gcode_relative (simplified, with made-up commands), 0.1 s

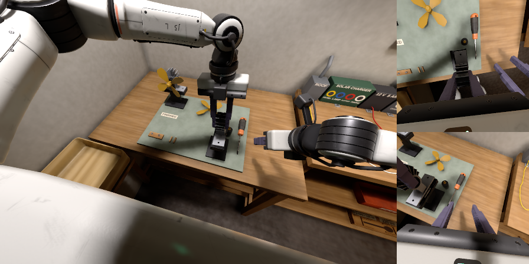R 456 -138 148, 52 13 -84, 24 -97 0, 56. L 461 26 186, -10 -11 -99, -1 -99 11, 32. Base. Head 15 53. Camera 142 19 551, 58 16 -80, 26 -97 0

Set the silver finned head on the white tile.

T2 G91 G1 X-0.2 Y0.1 Z-1.7 A0.0 B0.0 C0.0 S0.0
